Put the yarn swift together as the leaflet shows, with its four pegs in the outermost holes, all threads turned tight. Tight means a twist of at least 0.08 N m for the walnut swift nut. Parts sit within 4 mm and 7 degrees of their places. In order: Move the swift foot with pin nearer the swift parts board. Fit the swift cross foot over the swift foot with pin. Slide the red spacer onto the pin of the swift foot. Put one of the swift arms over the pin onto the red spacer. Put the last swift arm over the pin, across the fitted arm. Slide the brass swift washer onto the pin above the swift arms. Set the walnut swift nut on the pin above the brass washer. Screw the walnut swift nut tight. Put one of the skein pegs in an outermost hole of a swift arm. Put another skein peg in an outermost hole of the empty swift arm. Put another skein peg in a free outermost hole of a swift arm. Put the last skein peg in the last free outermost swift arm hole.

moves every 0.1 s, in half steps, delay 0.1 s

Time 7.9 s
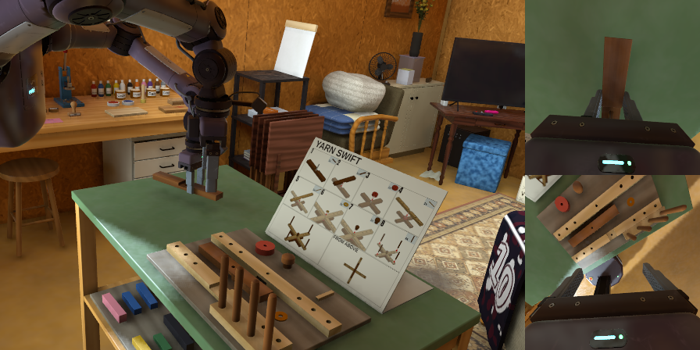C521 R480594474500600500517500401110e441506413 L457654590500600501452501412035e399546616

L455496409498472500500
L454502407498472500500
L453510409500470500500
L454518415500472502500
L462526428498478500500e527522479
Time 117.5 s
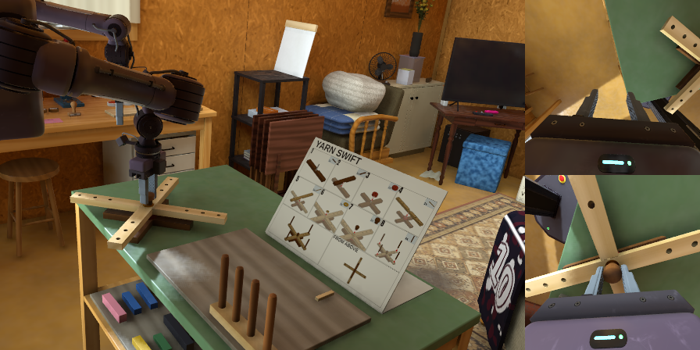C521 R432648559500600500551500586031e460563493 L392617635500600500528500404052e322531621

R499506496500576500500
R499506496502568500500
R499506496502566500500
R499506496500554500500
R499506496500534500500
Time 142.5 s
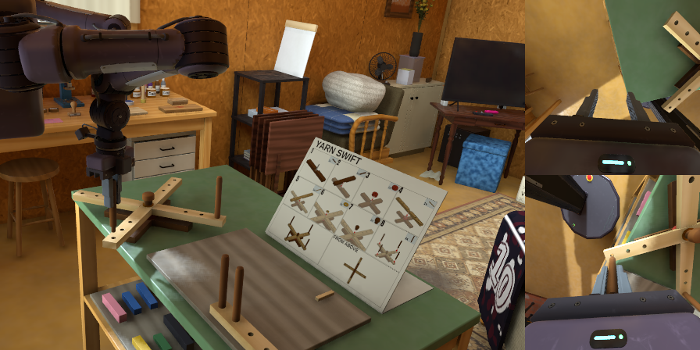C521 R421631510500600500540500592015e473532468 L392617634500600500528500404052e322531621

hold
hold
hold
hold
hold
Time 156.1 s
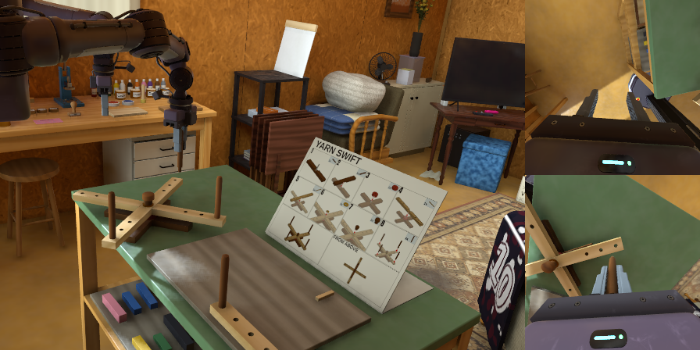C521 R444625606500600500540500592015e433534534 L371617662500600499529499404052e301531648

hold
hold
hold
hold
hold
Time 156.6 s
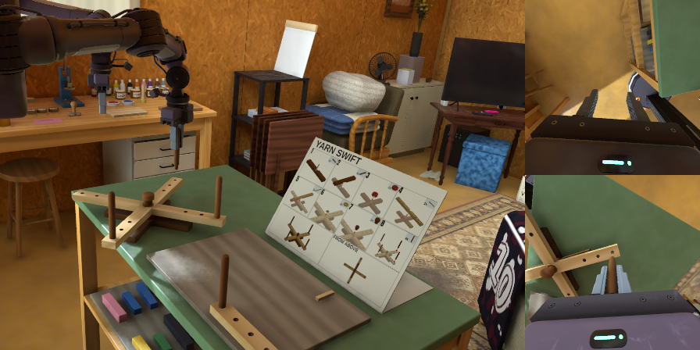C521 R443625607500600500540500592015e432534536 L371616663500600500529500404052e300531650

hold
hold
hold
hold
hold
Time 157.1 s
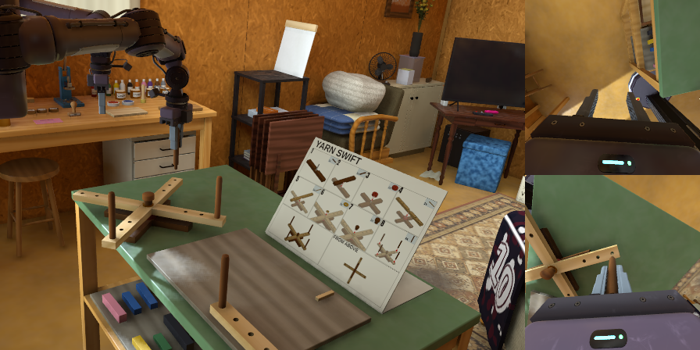C521 R442625608500600500540500592015e432535536 L370617664500600500529500404052e300531650

R499506496
R497514496
R497520496
R499522494
R499520494
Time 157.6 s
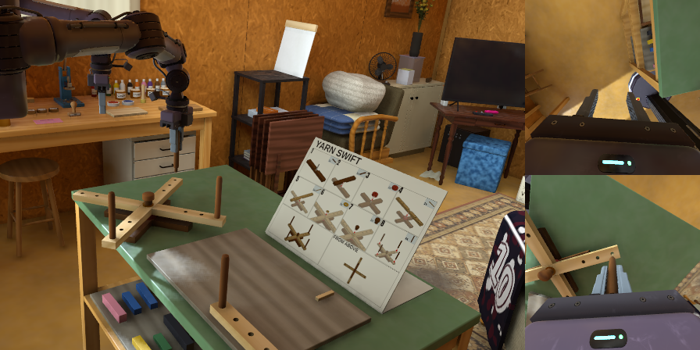C521 R442629608500600500540500592015e431537537 L370617664500600500529500404052e300531650

R501514494
R499508496
hold
hold
hold
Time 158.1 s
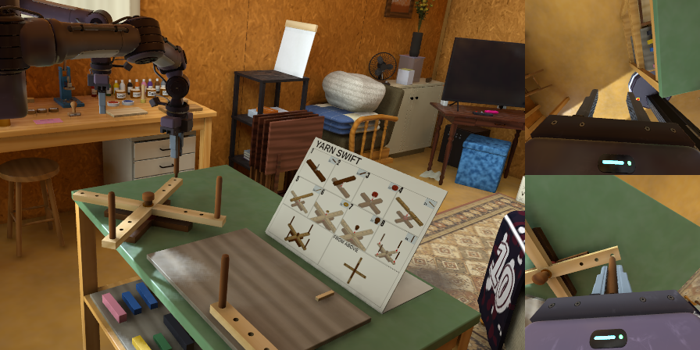C521 R442632607500600500540500592015e431539537 L370617663500600500529500404052e300531650

hold
R499498494
R501498492
R501498492
hold
hold
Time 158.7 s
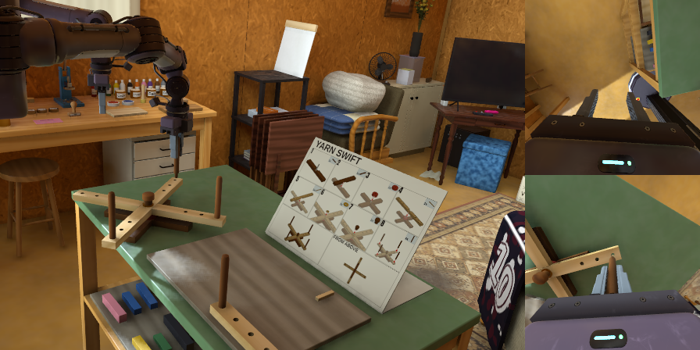C521 R443632607500600500540500592015e432538537 L370617663500600500529500404052e300531650

R494498499
R492498499
R494498499
hold
hold
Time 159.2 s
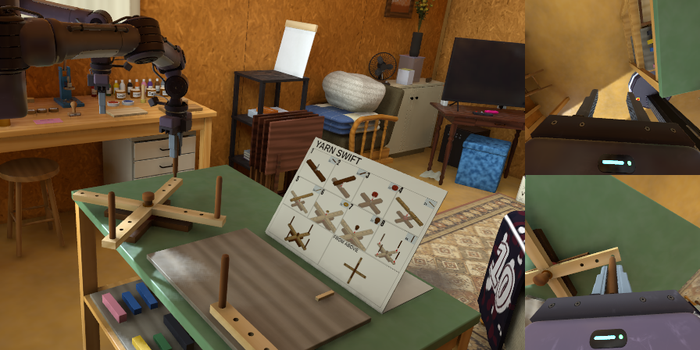C521 R442632608500600500540500592015e431539537 L370617663500600500529500404052e300531650

hold
R501502494
R501506494
R501510494
R499512496
R497514496
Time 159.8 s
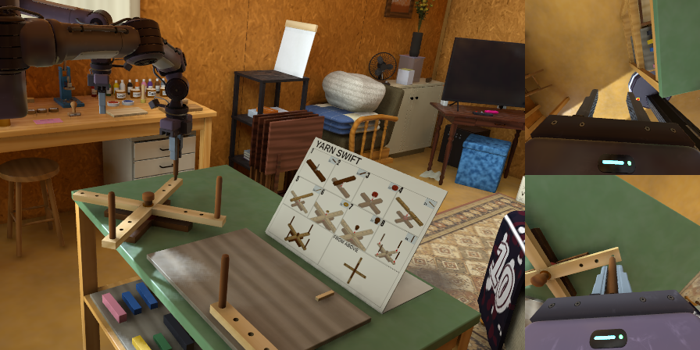C521 R442634607500600500540500592015e431540537 L370617663500600500529500404052e300531650

R497516496
R499516494
R499514494
hold
hold
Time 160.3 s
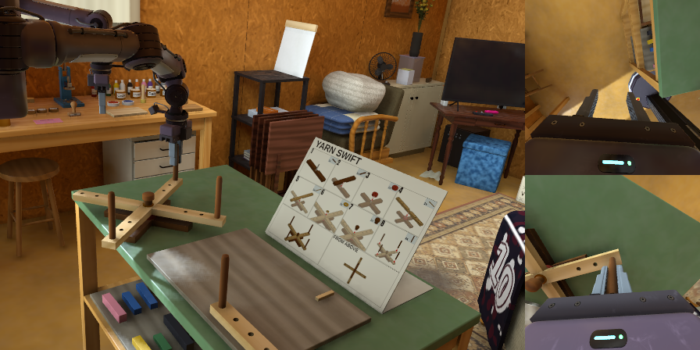C521 R442639607500600500540500592015e430543538 L370617663500600500529500404052e300531650

hold
hold
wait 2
R499498496500500500521
hold
hold
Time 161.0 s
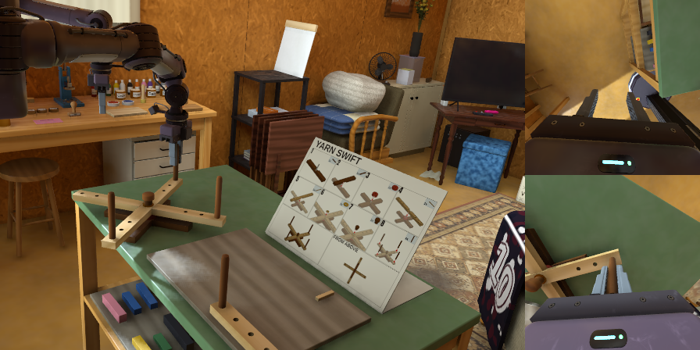C521 R442638607500600500540500592015e430542538 L370617663500600500529500404052e300531650

hold
hold
hold
R499494494
R499482494
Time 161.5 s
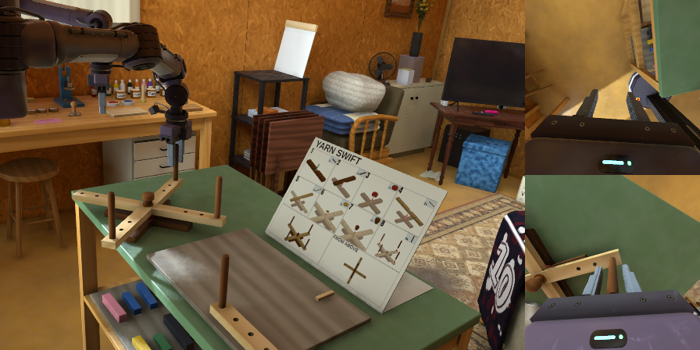C521 R442638607500600500540500592036e430542538 L370617663500600500529500404052e300531650

R499460494
R499434494
R504414491e505446493
R510402486e500424490
R518404476e501424484
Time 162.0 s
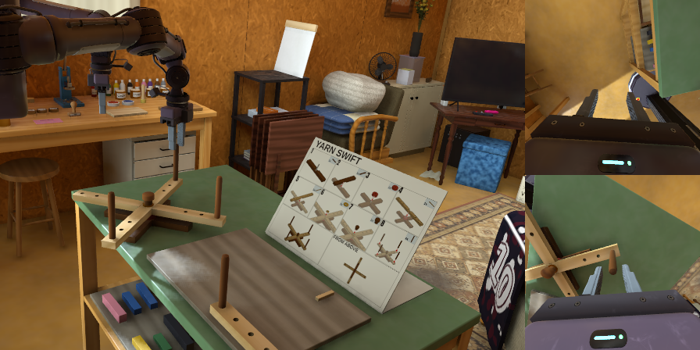C521 R443622607500600500540500592036e432534536 L370617663500600500529500404052e300531650

R530416466e505436475
R546438453e510448468
R556470441e521472460
R562494430e530488452
R562506419
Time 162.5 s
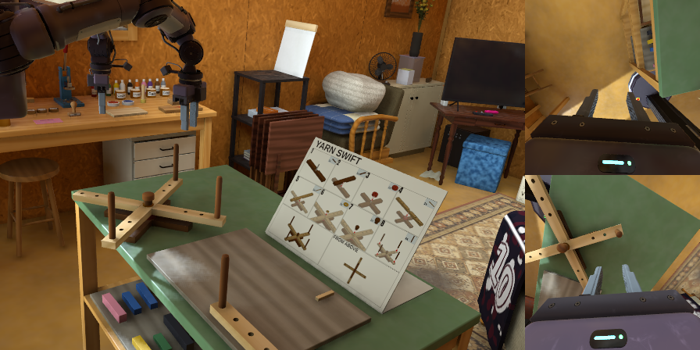C521 R455606595500600500540500592036e437517525 L370617663500600500529500404052e300531650

R557512412
R552512407
R550512407
R550512407
R548514406
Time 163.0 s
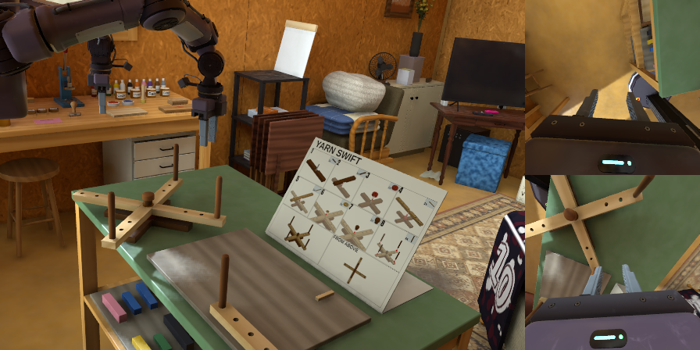C521 R471609571500600500540500592036e446515505 L370616663500600500529500404052e299531650

R548514406
R547514404
R545514404
R543512405
R541512405
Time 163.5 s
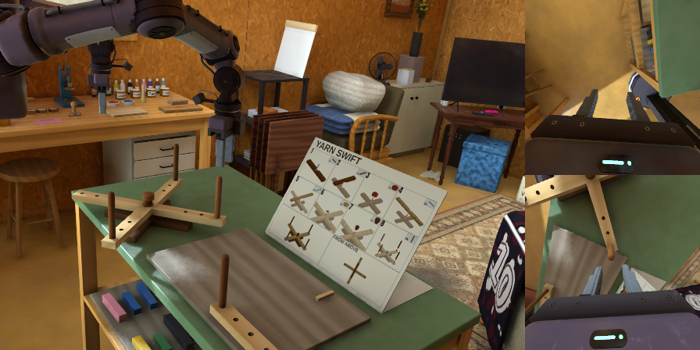C521 R485614542500600500539500592036e450518481 L370617663500600500529500404052e299531650

R541512401e501522441
R538512399
R534512400
R531510401
R526508398e488520445
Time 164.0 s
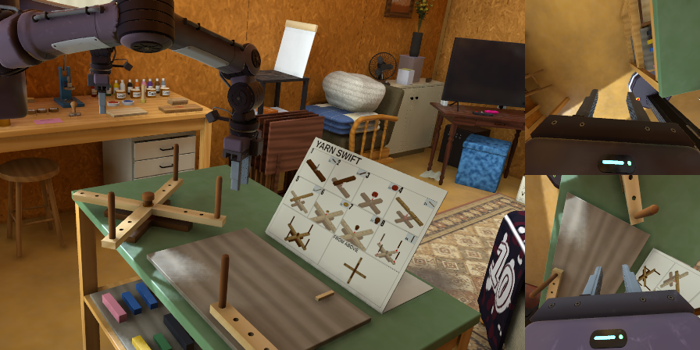C521 R496617515500600500540500592036e448522462 L370616663500600500529500404052e300531650

R520506397e486522446
R509506395 L498498498
R499502394
R487500395
R477498398
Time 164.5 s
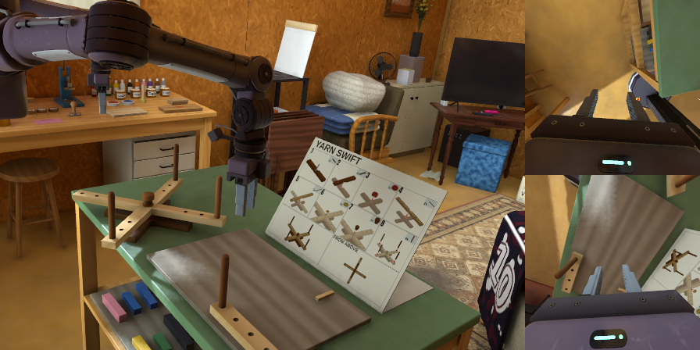C521 R498619486500600501540499592036e440528443 L370616663500600500529500404052e300531650

R473498399
R474500401
R475506411
R481510430
R487514454
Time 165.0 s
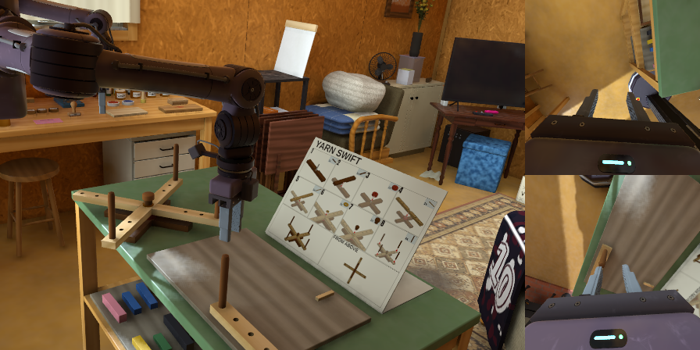C521 R491620461500600501540499592036e427537427 L370616663500600500529500404052e300531650

R494518479
R497514496
R496506501
R496500501
hold
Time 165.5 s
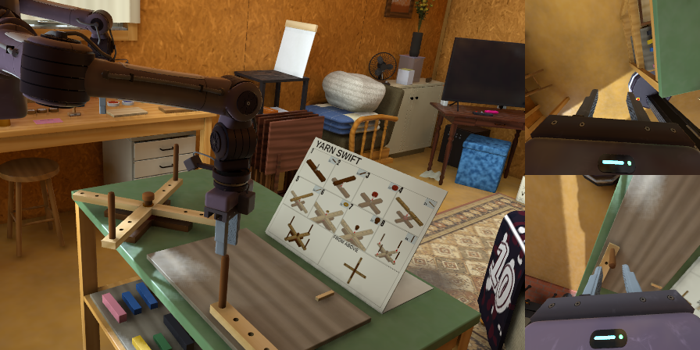C521 R491623458500600500540500592036e426538426 L370617663500600500529500404052e300531650

hold
hold
hold
R496498503
R497498505
hold
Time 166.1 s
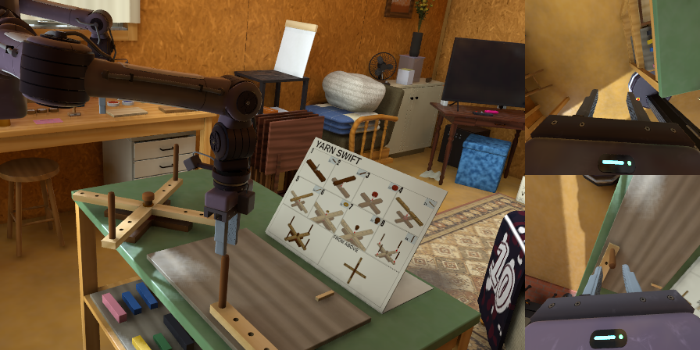C521 R491623458500600500540500592036e427538426 L370616663500600500529500404052e300531650

hold
hold
R496512499
R496528499
R498546498
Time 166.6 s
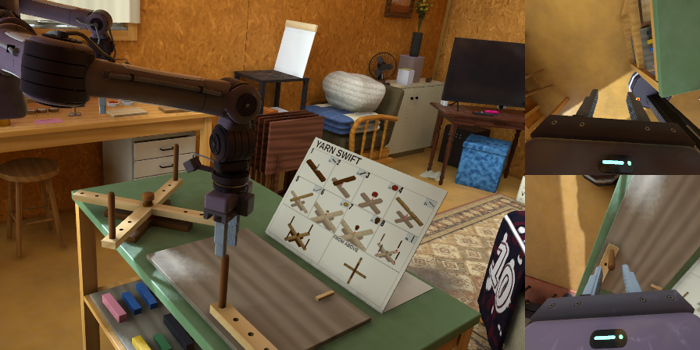C521 R491626458500600500540500592036e427538426 L370616663500600500529500404052e300531650

R498560498e519502517
R498560498500500500500e517508515 Le505502503
R498552498e517508517
R496540499e513506514
R496524501
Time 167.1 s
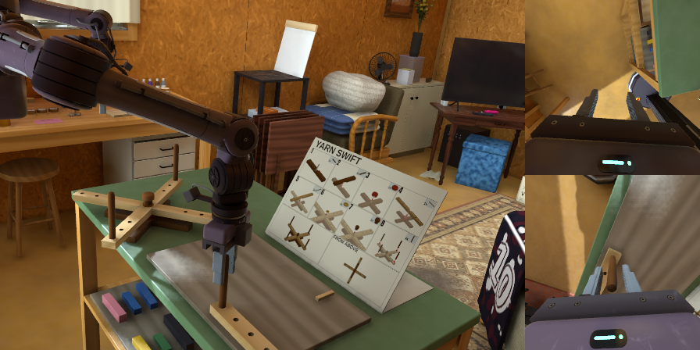C521 R491642458499600500540500592036e431540430 L370617663500600500529500404052e300532650

R496510501
hold
hold
R498496498500500500464
hold
R498498500
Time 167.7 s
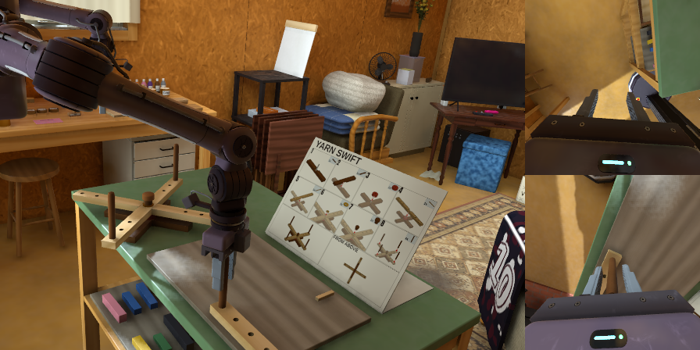C521 R490643458500600500540500592032e431540430 L370616663500600500529500404052e300532650

hold
hold
hold
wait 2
R498486498
R496470501
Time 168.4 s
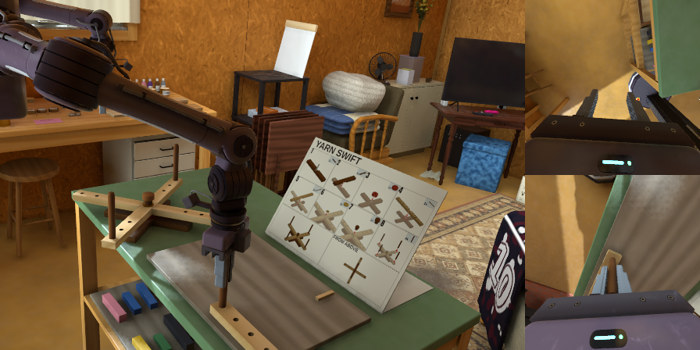C521 R491642458500600500540500592015e430540429 L370616663500600500529500404052e300532650

R489458508
R479452518
R457456541
R438466560
R428476570
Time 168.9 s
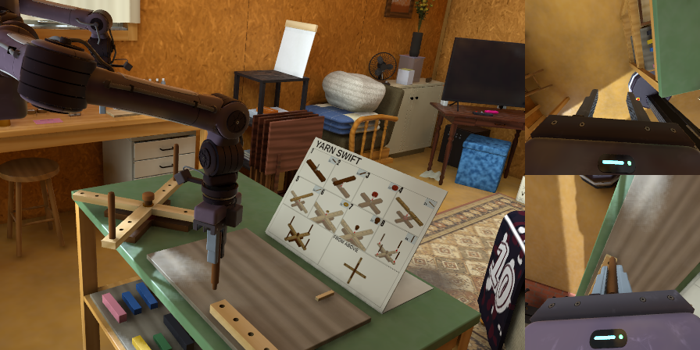C521 R484632465500600500540500592015e426540426 L370616663500600500529500404052e300532650

R425482577
R423488577
R424492575
R424492575
R422492575
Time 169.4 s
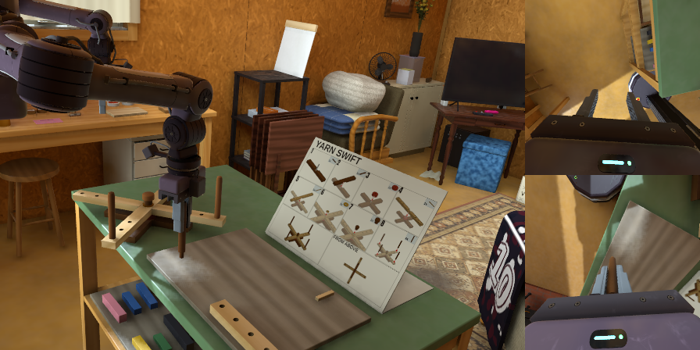C521 R461628488500600500540500592015e427540427 L370616663500600500529500404052e300532650

R422492575
R425492577e546482549
R424492575e549476558
R422492575
R424494575
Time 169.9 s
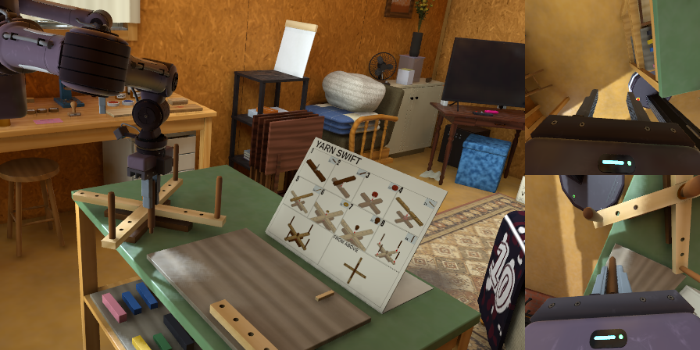C521 R442627508500600500540500592015e437536437 L370617663500600500529500404052e300531650

R424494575
R424494575
R422494575e541484621
R423494577e529470635
R424496575e516476633
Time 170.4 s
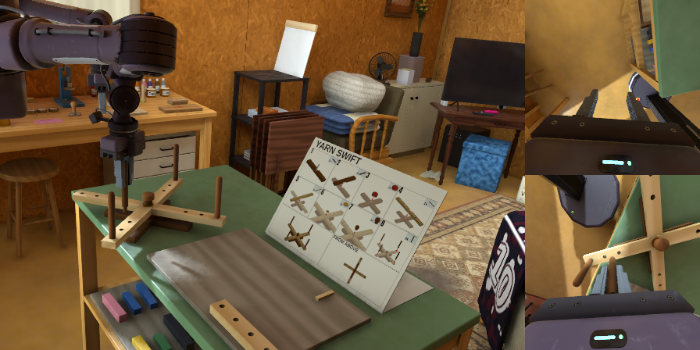C521 R421625530500600500540501592015e451532464 L370616663500600500529500404052e300531650

R424496575e504492630
R422496575502500500500e488486634
R424500573e473478631
R426502573e467492618
R424502573e459508609
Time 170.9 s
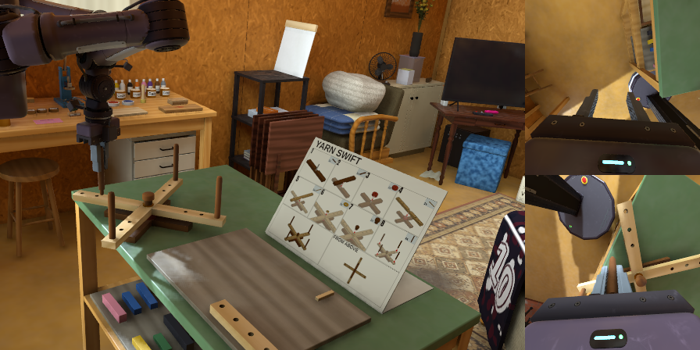C521 R398625554500600499540500592015e448526509 L370617664500600500529500404052e300531650

R426506571
R436512563
R448514550
R469518528
R487522508
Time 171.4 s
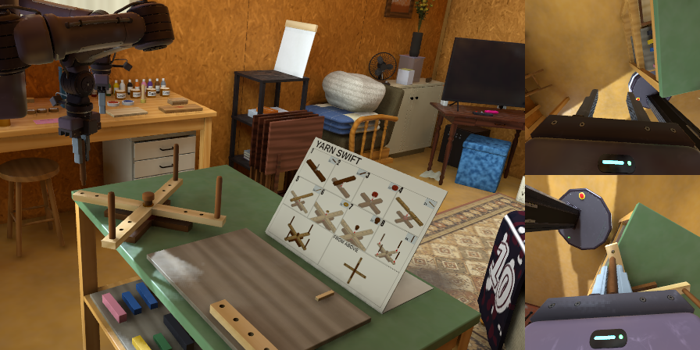C521 R383629570500600499540500592015e437531530 L370617664500600500529500404052e300532650

R498520498
R500516498
R500508498
R500502498
hold
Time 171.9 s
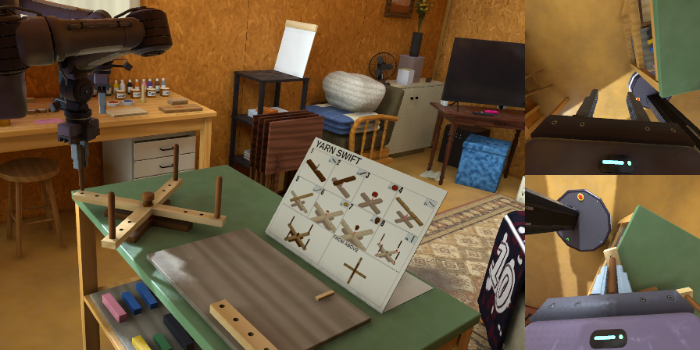C521 R382632570500600500540500592015e437533531 L370617663500600500529500404052e300532650

hold
hold
hold
R501500494
hold
hold
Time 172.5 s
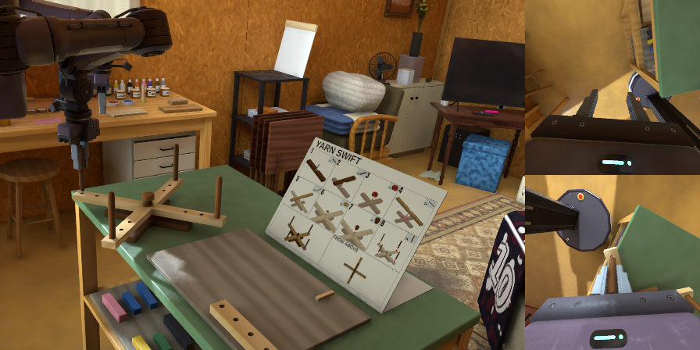C521 R382633570500600500540500592015e437533531 L370617663500600500529500404052e300532650

R499502496
R499508496
R497510496
R497512496
R499514496
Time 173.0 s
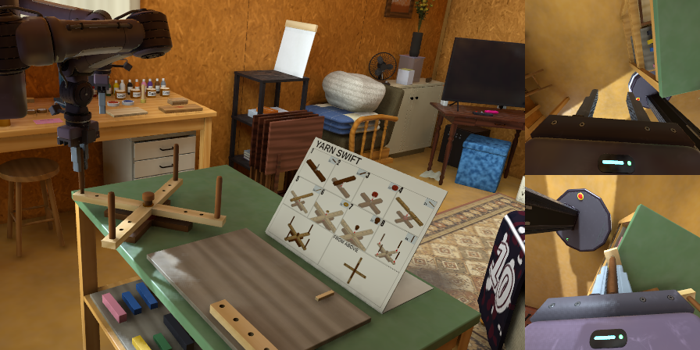C521 R382635569500600500540500592015e437534531 L370617663500600500529500404052e300532650

R500514498
R500512498
R500512498
hold
hold
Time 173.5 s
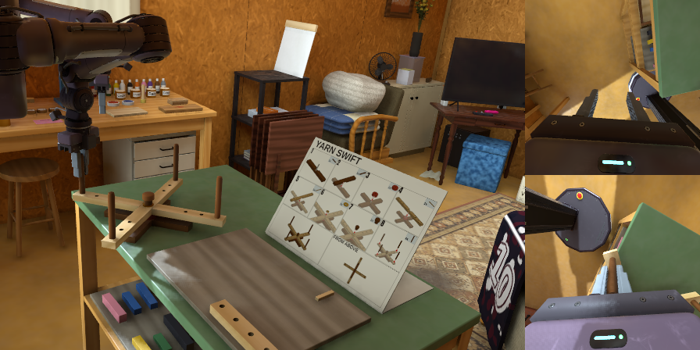C521 R382638570500600500540500592015e436537531 L370617663500600500529500404052e300532650

R499498496
hold
hold
R499500496500500500521
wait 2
R500498498
hold
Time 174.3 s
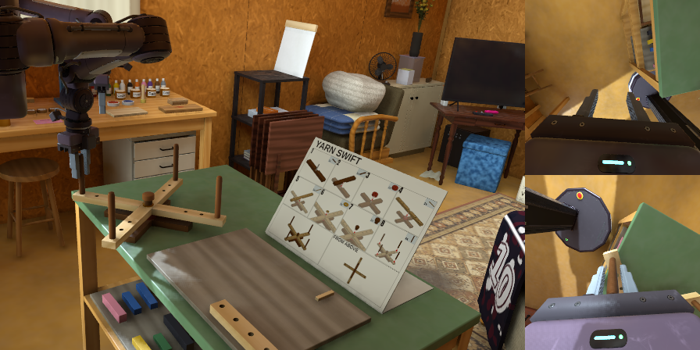C521 R382638569500600500540500592036e436537531 L370617663500600500529500404052e300532650

hold
hold
R500486498
R499470496e500474498
R501446496e504462491
R503422495e503440485
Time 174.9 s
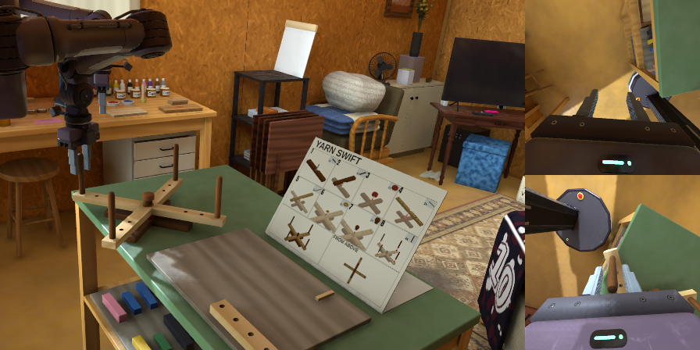C521 R382632569500600500540500592036e437532530 L370617663500600500529500404052e300531650

R512408490e502420475
R521404484e501408461
R538410473e509414439
R554424464e520440423
R571450454e530468411
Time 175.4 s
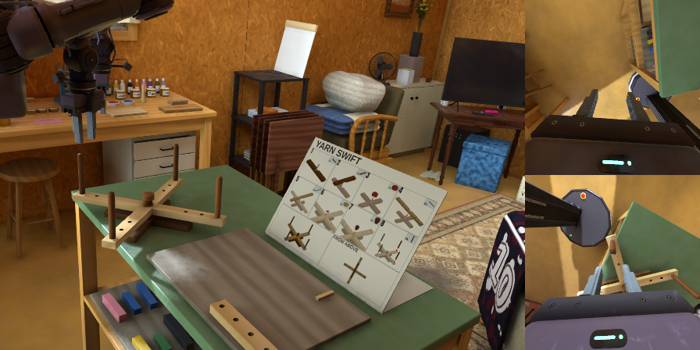C521 R391607564500600500540500592036e440510516 L370617663500600500529500404052e300531650

R584474448
R589490445
R589498445
R588492445
R583484442e499486407
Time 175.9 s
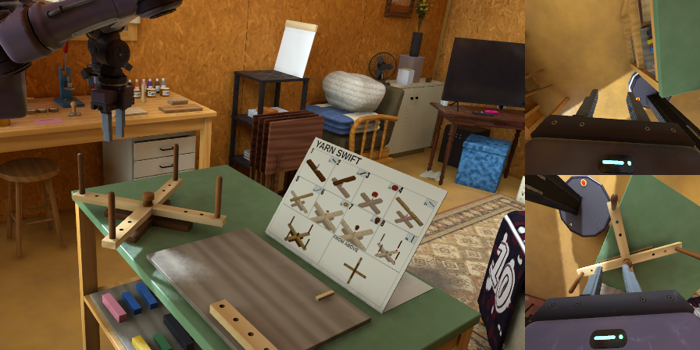C521 R416603550500600500540500592036e447510487 L370617663500600500529500404052e300531650

R577482433e487476405
R571484424e484494403
R566490417
R561494413
R554498419
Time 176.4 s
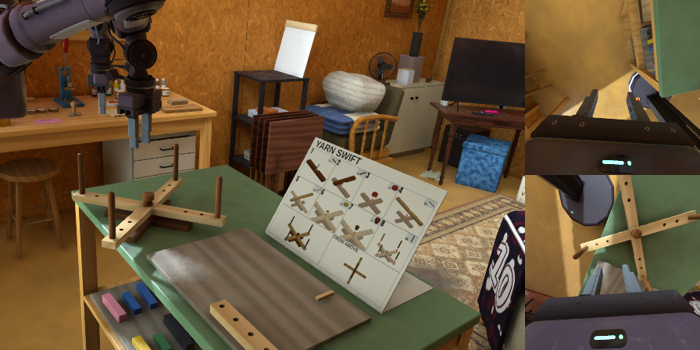C521 R435600529499600501539500592036e443511458 L370617663500600500529500404052e300531650

R548498428
R533498447
R520498468
R510498486e496496499
hold
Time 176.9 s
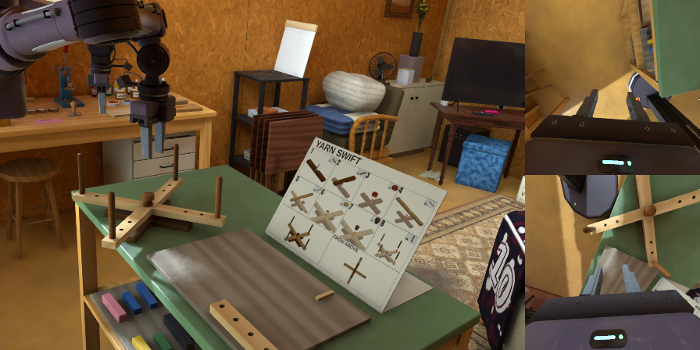C521 R444600517500600500540500592036e438517445 L370616663500600500529500404052e300531650

hold
hold
hold
hold
hold
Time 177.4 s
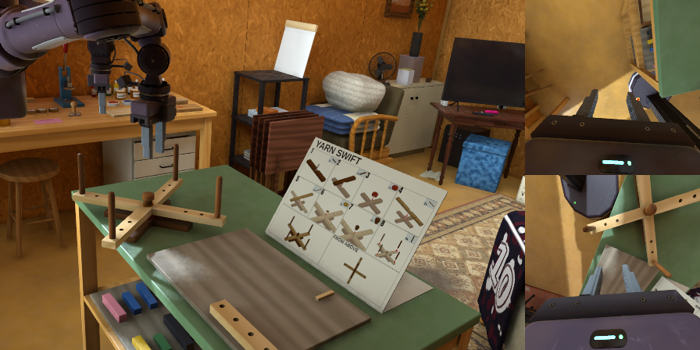C521 R444600517500600500540500592036e439516445 L370617663500600500529500404052e300531650

hold
hold
hold
hold
hold
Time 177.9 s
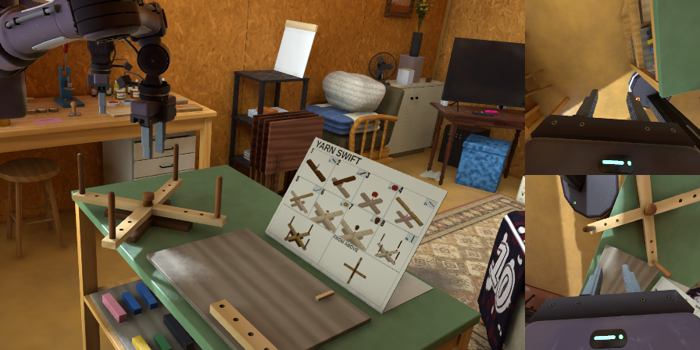C521 R444600517500600500540500592036e439516445 L370617663500600500529500404052e300531650

done
